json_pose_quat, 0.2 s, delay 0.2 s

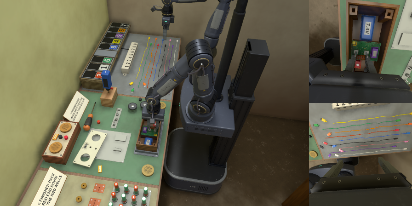R 323 -307 1092, 0 0 -100, 0 -100 0, 110. L 301 284 880, 0 1 -100, 100 2 0, 30. Base. Camera 177 1069 1890, 10 -68 -72, -99 -17 2
{"right": {"position": [0.323, -0.307, 1.092], "rotation": [0.000, -1.000, 0.000, 0.001], "gripper": 0.110}, "left": {"position": [0.301, 0.284, 0.880], "rotation": [0.002, -0.701, -0.714, -0.003], "gripper": 0.030}, "base": [0.000, 0.000, 0.000]}

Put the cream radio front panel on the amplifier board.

{"left": {"position": [0.302, 0.285, 0.903], "rotation": [0.001, -0.700, -0.714, -0.003]}}
